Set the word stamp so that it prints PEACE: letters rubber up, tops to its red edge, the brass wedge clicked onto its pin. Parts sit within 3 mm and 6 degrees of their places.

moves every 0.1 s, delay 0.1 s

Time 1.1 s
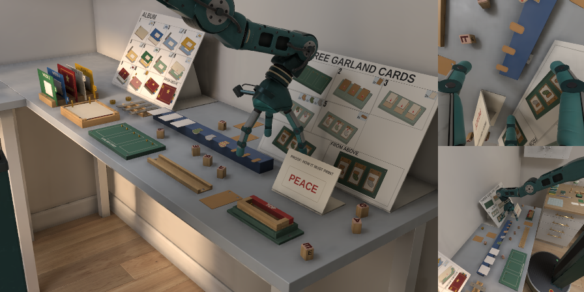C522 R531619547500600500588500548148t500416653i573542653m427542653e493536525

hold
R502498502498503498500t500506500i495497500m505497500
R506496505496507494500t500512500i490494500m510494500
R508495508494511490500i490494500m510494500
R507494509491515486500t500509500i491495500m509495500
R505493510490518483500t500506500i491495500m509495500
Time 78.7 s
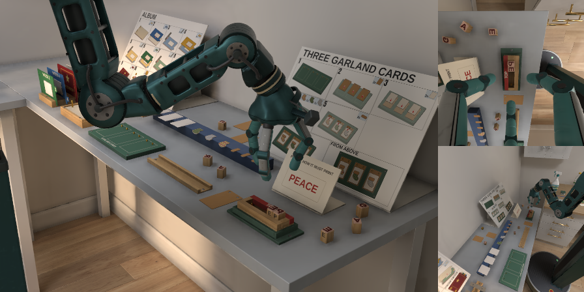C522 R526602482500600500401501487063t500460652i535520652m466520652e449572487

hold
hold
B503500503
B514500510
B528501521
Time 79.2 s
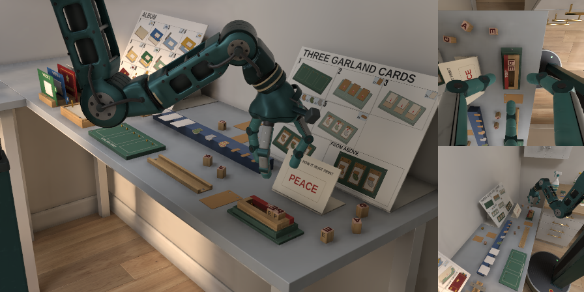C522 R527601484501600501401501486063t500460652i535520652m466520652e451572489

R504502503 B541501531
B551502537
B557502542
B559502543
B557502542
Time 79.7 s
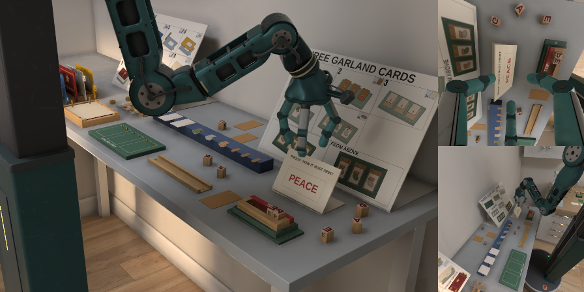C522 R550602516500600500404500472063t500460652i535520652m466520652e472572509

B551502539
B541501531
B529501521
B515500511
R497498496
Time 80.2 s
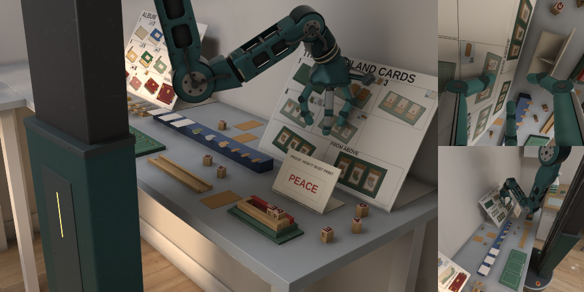C522 R562602541500600500407500462063t500461652i535520652m466520652e486572526

hold
hold
hold
hold
hold
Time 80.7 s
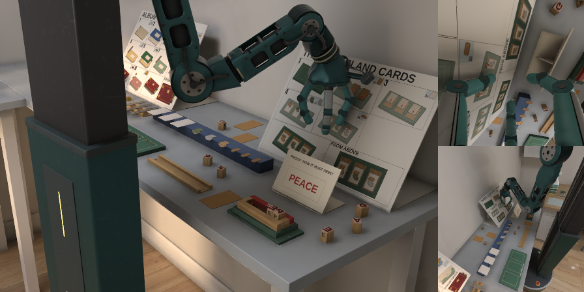C522 R561602539500600501407500463063t500460652i535520652m466520652e485572525

hold
hold
hold
R500500499499499500500
R503500494495494500500
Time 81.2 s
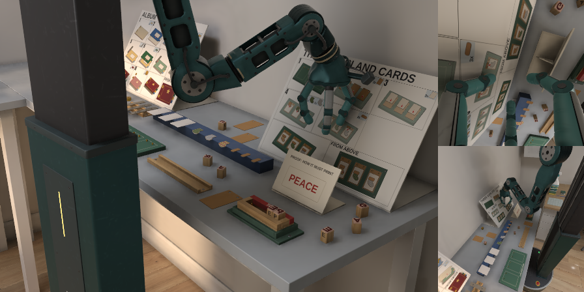C522 R561602539500600499408500461063t500460652i535520652m466520652e486572525

R505500486490488500500
R508500475483481500500
R511500466478474500500
R515500461475469502500
R518501459474465504500
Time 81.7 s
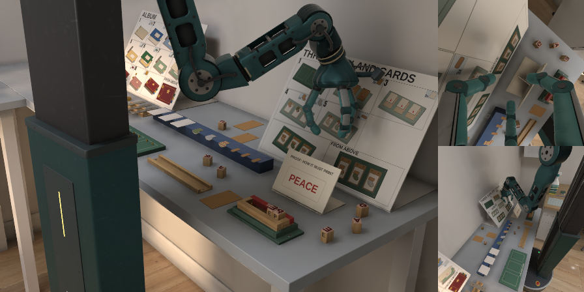C522 R568602521507593463435476428063t500460652i535520652m466520652e491571525

R520502459475463506500
R521502458476463507500
R522501456477462508500
R522500456479461510500
R522501458480460511500
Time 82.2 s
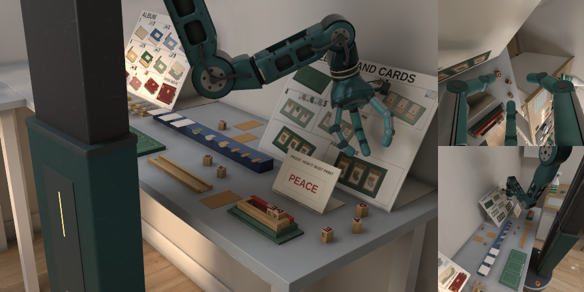C522 R580602496531574440501437422063t500460652i535520652m466520652e499569522

R521502462482460512500
R517505469484461514500
R512509476485461517500
R505513482487461519500
R499516485490461520500
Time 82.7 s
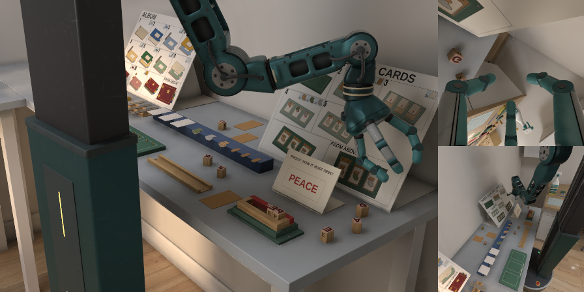C522 R587606483550571450561430462063t500460652i535520652m466520652e505566517

R495517487492461522500
R494515488493461523500
R493511490495462523500
R490508491496462524500
R487505493499463526500
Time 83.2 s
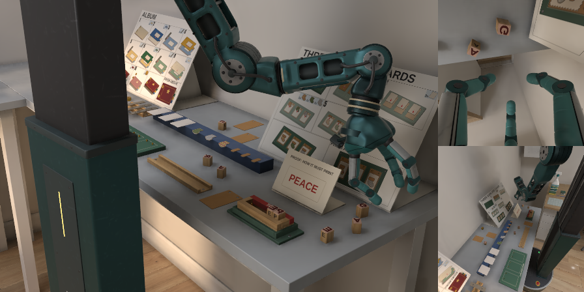C522 R583614477543588477589464527063t500460652i535520652m466520652e510562512

R483503495501465527500
R481501498503469525500
R481500500505474523500
R485502501504481519500
R489505501503487513500
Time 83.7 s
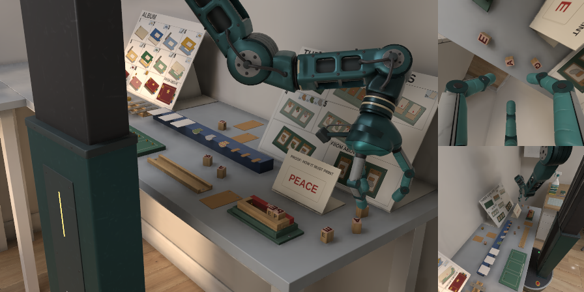C522 R572616476504600499569498573063t500460652i535520652m466520652e518557509

R494508501502493507500
R498509500
R500506500
R500502500
hold
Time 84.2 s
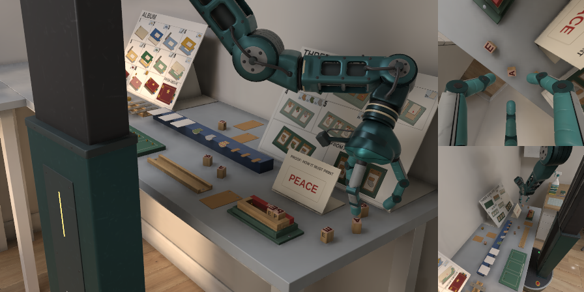C522 R571619476500600500566500575063t500460652i535520652m466520652e519556508

hold
R499506502500497500500t500505500i495497500m504498500
R497512503500494500500t500511500i491495500m509495500
R497516503500494500500t500511500i490494500m510494500
R499518502500496500500t500512500i490494500m510494500
R499517501t500512500i490494500m510494500
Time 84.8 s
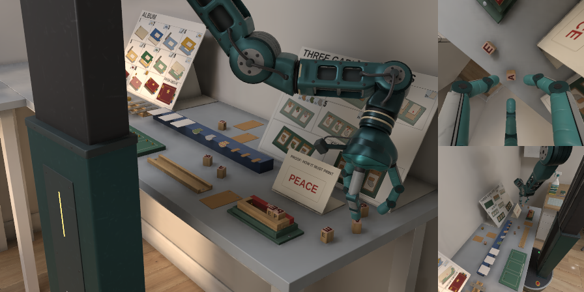C522 R570624477500600500560500580044t500470652i527516652m474515652e518557509

R500513500t500511500i490494500m510494500
R500508500t500501499i497498499m502499499
R500505500t500505498i492496497m507496497
Rt500499500i499500500m503498500
R500501500t500504499i496498499m504498499
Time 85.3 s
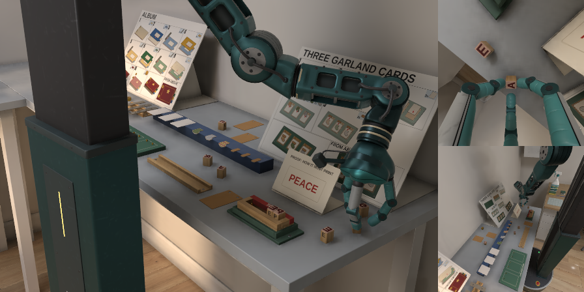C522 R569630477500600500560500580022t500480651i517510651m484509651e518557509

Rt500507498i492495497m507496498
Rt500511495i487492493m510494494
Rt500510496
Rt500510496i487493493
R500498500m503498499
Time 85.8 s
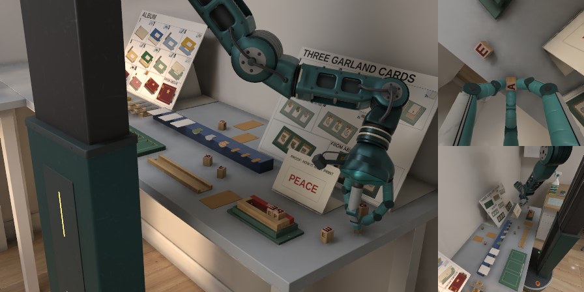C522 R570630477500600500560500580013t500482651i516509651m493504647e518557509

R500491500
R500484500500501499500
R501480499499509492500
R501480498499519485500
R500485497499528479500
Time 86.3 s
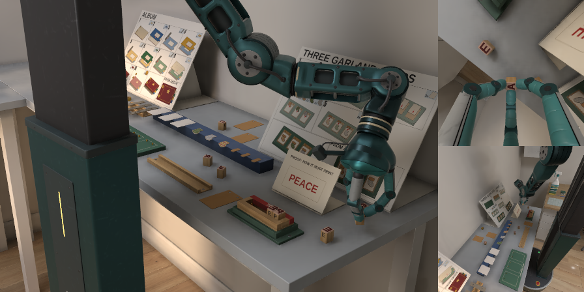C522 R570623477509600499567495574013t500482652i516509651m493504648e513561510

R499492497500534475500
R497497497502537474500
R494499497504538475500
R489498498506539478500
R486497498508540480500
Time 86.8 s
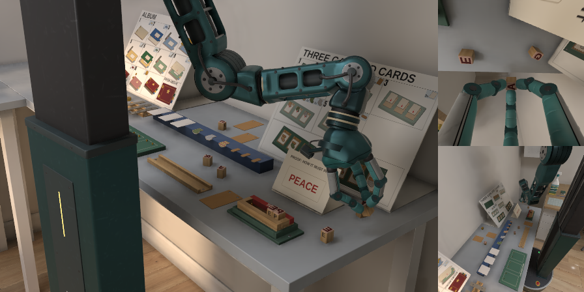C522 R569619475546587481588457518013t500482652i516509651m493504648e495569513

R483495499509541482500
R481493499511542483500
R480493500512541485500
R479494500513541486500
R477495501514542487500
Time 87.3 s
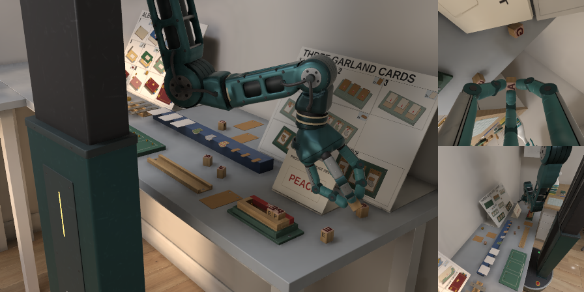C522 R560616474548577458555436447013t500482652i516509651m493504648e481573517

R475496503515542489500
R475497504517542490500i488492494m502499499
R475497505518541490500i488491494
R474497506518541492500i488491494
R474497506519541493500i488491494
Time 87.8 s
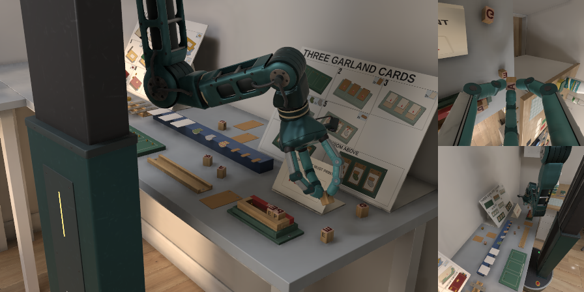C522 R545614476527583452483455412013t500482652i516509652m493504648e471574522

R475496507519541494500t500510495i488491493
R474497508520540495500i488491493
R474499510521540495500i488491493
R475501511521539496500i488491493m502500499
R477504510520536498500i488491493m502500499
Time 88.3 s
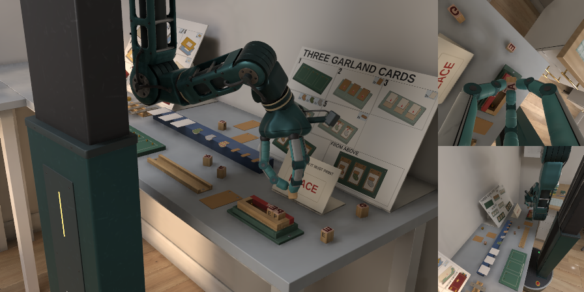C522 R529613482505598479415493447013t500482652i516509652m493504648e464574527

R481507508517532499500i488491494m502500499
R486510506513526500500i488491494m503500499
R490512504510519500500i488491494m503500499
R495513503505510500500i488491493m503500499
R498511501i488491493m503500499
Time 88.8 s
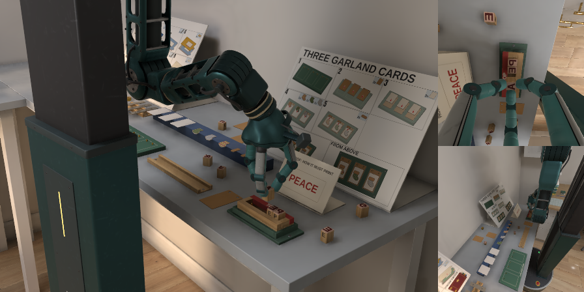C522 R522618486502600500401502486013t500482652i516509652m492504648e461573532

R500506500500500500500i488491493m503500499
R500502500500500500500i488491493m503500499
Ri488491493m503500499
Ri488491493m503500499
R500500500i488491493m503500499
R501502499500501500500i488491493m503500499
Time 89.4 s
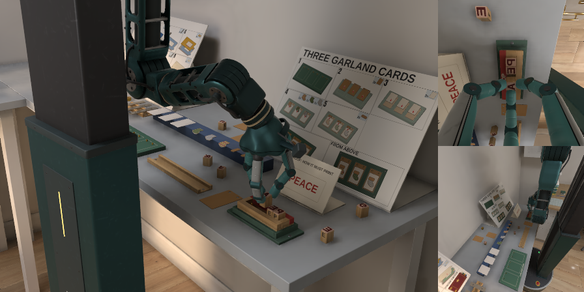C522 R522620486502600500401502487013t500482652i516509652m492504648e460573533

R502503498500502500500i488490493m503500499
R502503499i488490493m502500499
R501504500i488490493m502500499
R500504500i488490493m502500499
R500504500i488490493m502500499
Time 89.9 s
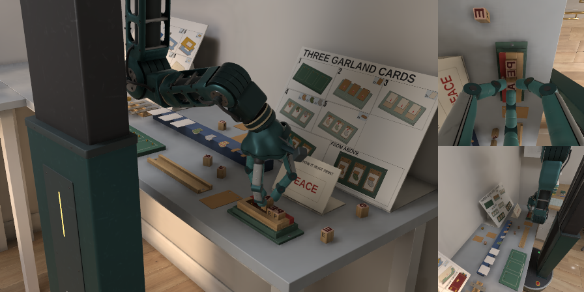C522 R523622486502600500401502489013t500482652i516509652m492504648e460573532

R500505500t501510496i488490493m502500499
R500506499t501510496i488490493m502500499
R501506498t501510496i488490493m502500499
R502503497t501510495i488490492m502500499
R502501498t501510495i488490493m502500499
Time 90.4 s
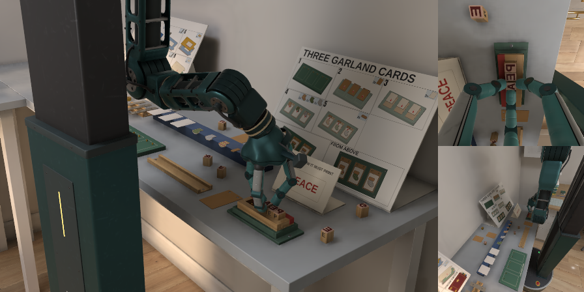C522 R523625485502600500401502489013t500482652i516509652m492504648e461573532

Rt501510495i488490493m502500499
Rt501510495i488490493m502500499
Rt501510495i488490493m502500499
Rt501510495i488490493m502500499
Rt501510495i488490493m502500499
Rt501508497i491493495m501500500
Rt500503499i497497499
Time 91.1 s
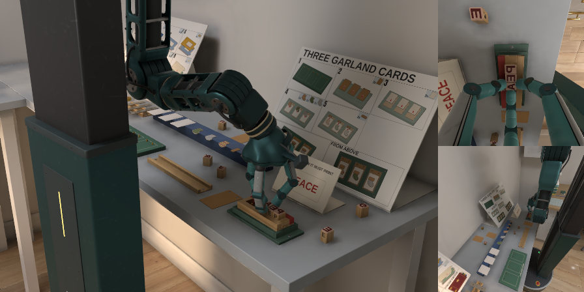C522 R523625485502600500401502489013t500482651i516509652m492504648e461573532

R501499499t500499500i501500500m499500500
Rt500499500m499501500
Rt500498500i501501500m498501500
R500500500t500498500i502501500m497502500
R500498500t500494500i505503500m492504501
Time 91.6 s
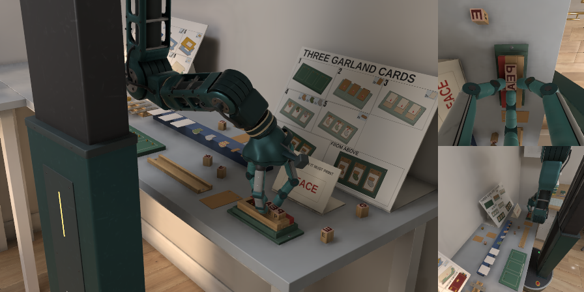C522 R524624484502600500401502489018t500479652i518510652m490506648e461573532

R500489501t500488500i511506500m485509503
R500480503500499500500t500484500i514508500m480511503
R500474515500494501500t500485500i513508500m481511503
R499473529500487501500
R499480545500480501500
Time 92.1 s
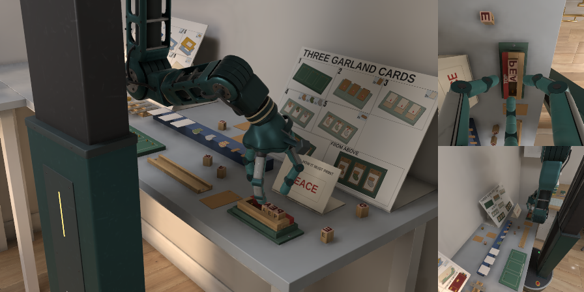C522 R524614491501600500402501479059t500461652i533519652m468518652e460573532

R499490556500475501500
R499497560500473501500
R499500560501473501500m499501500
R499500559501473501500
R500500557501474500500
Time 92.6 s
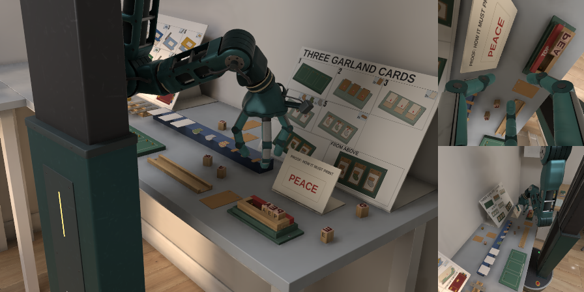C522 R523611520499600499421499439063t500460652i535520652m466520652e449572529

R500501556502475500500
R499501556502475500500
R499500559502474500500
R499500560501473500500
R497500561501474500500
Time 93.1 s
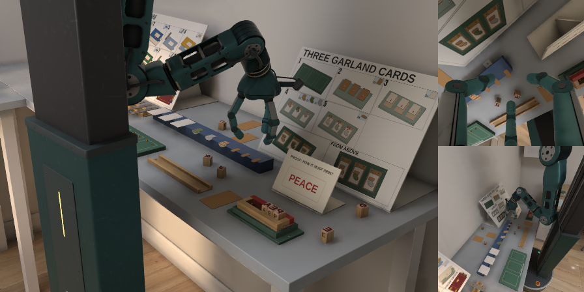C522 R523611554500600498464499407064t500460652i535520652m465520652e456573519

R495501561502474500500
R492501561502474501500
R488500560501475501500
R484500559501477500500
R481500558502478500500
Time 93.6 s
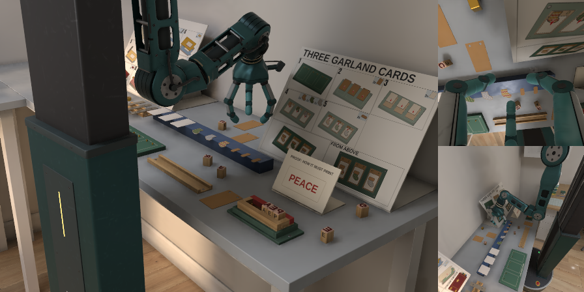C522 R518611584500600498507498400064t500460652i535520652m465520652e473574527

R477500556502479501500
R474501552501481501500
R474503547501484501500
R478506540501486501500
R484511529501490500500
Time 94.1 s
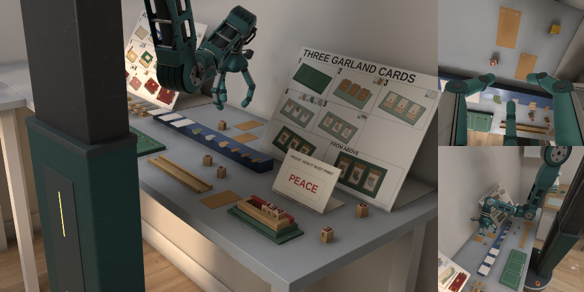C522 R505612612500600499541499409064t500460652i535520652m465520652e480571543

R490515517501494500500
R496514508
R500511502
R500506500
R500502500
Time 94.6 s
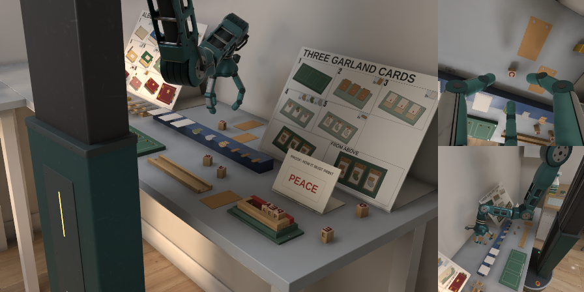C522 R501619618500600499548499412064t500460652i535520652m465520652e480570545

hold
hold
R501506500500504500500t500505500i495497500m505497500
R502512500500507500500t500511500i491495500m509495500
R501517499501506500500t500511500i490494500m510494500
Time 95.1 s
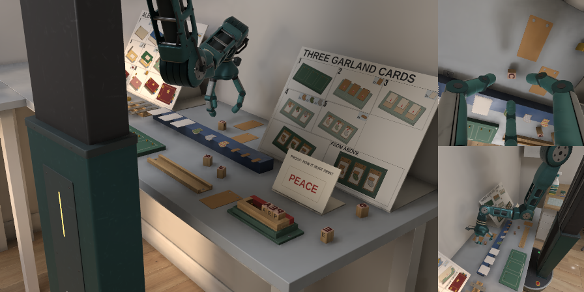C522 R502621618500600499543500410056t500464652i531518652m469518652e479571544

R500518499501504500500t500511500i490494500m510494500
R500517500t500511500i490494500m510494500
R500513500500501500500t500511500i490494500m510494500
R500508500t500501499i497498499m503499499
R500505500t500505498i493496497m507496497
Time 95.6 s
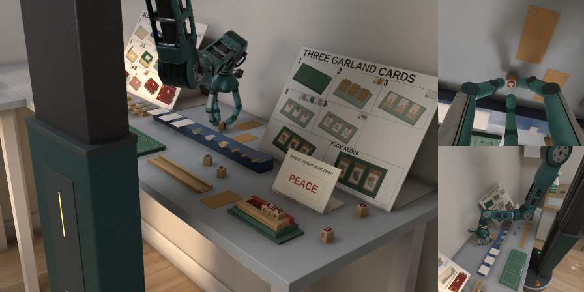C522 R502629618500600500540500408024t500480652i518510652m482510652e479571543

R500503500t500504500i499500500m503498500
Rt500504500i496498499m504498499
Rt500506498i492495496m507496497
Rt500508496i485492493m511494494
hold
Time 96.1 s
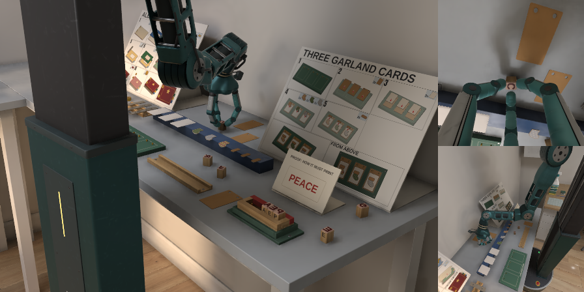C522 R502630618500600500540500408015t500481652i516509651m490506649e479571543

Rt500509496
R500499500t500510496m503498499
R500491500
R501480499
R503469492500503500500
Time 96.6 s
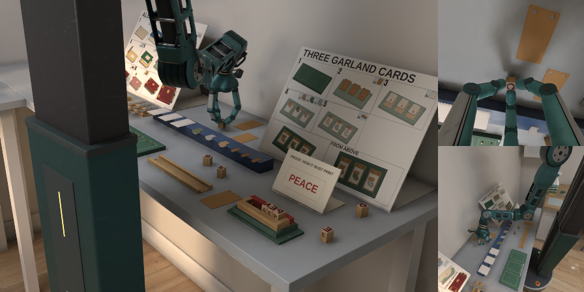C522 R502626618500600500540500408013t500481652i515509651m493504648e479571543

R506464483500507500500
R510471466500512500500
R515481452499517500500
R517491444499520500500
R518497443499521500500
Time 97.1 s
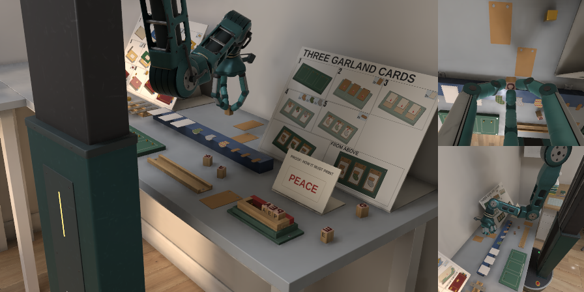C522 R509612595500600501511501401013t500481652i515509651m493504648e473574529

R518500443499522500500
R518501443499522500500
R518501443499521500500
R518501443499521500500
R518501442499521499500
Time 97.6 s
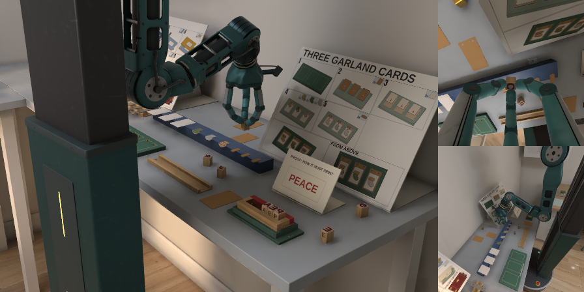C522 R519612564499600501471501404013t500481652i515509651m493504648e459573518

R517501442499522499500
R514501443499522500500
R512501444498522500500
R510501443498523500500
R508501443499524500500
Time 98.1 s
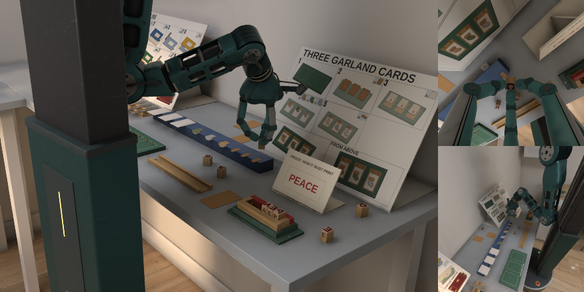C522 R525612535500600501437501422013t500481652i515509651m493504648e450572524

R503501442499525499500
R499501442498526499500
R494501442499527500500
R491502444499527499500
R490504449499524499500
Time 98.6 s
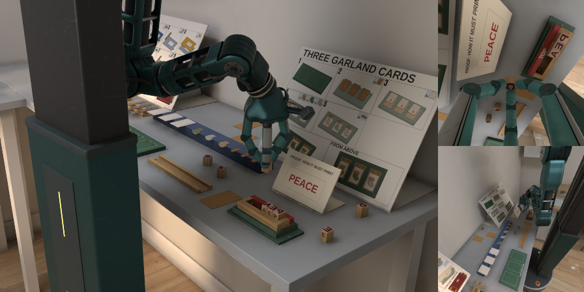C522 R523613504502600502408502461013t500481652i515509651m493504648e454572534

R491506456499521500500t500510495i488492494m503499499
R493511467499516500500i488492494m503499499
R495515478499511500500i488491494m503499499
R498514490i488491493m503499498
R500511497t501509496i490492494m501501499
